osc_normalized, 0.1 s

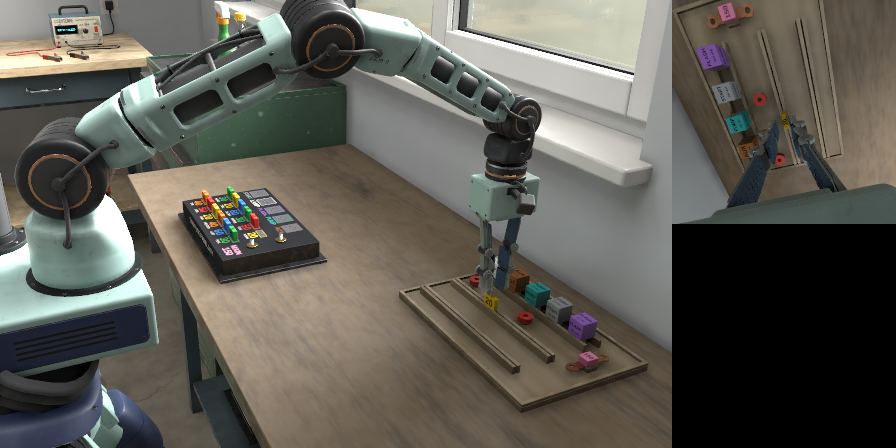R 662 -79 79, -1 -2 -100, -100 0 1, 21. Base. Camera -14 -897 645, 38 83 -41, 91 -42 0

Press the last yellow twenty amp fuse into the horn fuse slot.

[0.000, 0.001, -0.003, 0.000, 0.000, 0.000, 0.70, 0.000, 0.000, 0.000]
